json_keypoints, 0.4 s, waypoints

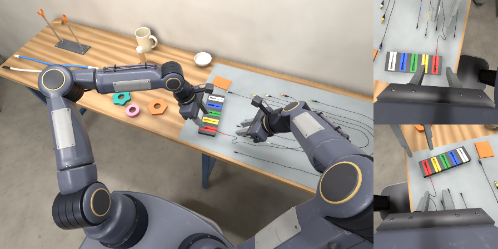R 500 -116 79, 9 58 -81, 99 -15 0, 31. L 485 26 88, 6 -43 -90, -99 -14 0, 53. Camera 109 -124 744, 43 26 -86, 41 -91 -7
{"right": {"points": [489.7, -186.0, 176.0, 474.9, -112.6, 78.8, 525.7, -120.0, 78.9]}, "left": {"points": [477.5, 76.6, 196.1, 448.7, 20.4, 87.7, 521.2, 30.8, 87.8]}}

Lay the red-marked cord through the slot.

{"right": {"points": [481.1, -211.1, 215.8, 457.0, -131.0, 120.9, 535.5, -147.8, 120.7]}, "left": {"points": [473.1, 112.3, 227.6, 442.7, 43.7, 125.9, 521.5, 54.3, 126.3]}}
